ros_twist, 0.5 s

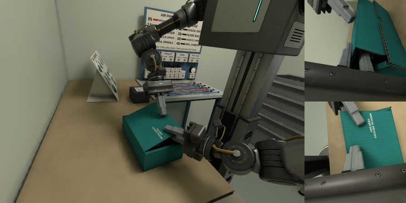R 423 29 139, -1 58 -82, 100 2 0, 0. L 437 106 106, 39 -91 -15, -32 2 -95, 18. Base. Camera 690 432 394, -43 -80 -41, -90 43 10

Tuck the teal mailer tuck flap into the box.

right_twist: {linear: {x: 0.000, y: 0.000, z: 0.000}, angular: {x: 0.00, y: 0.00, z: 0.00}}
right_gripper: {position: 0.000}
left_twist: {linear: {x: 0.005, y: 0.097, z: 0.016}, angular: {x: -0.03, y: 0.08, z: 0.07}}
left_gripper: {position: 0.030}
cmd_vel: {linear: {x: 0.000, y: 0.000}, angular: {z: 0.000}}
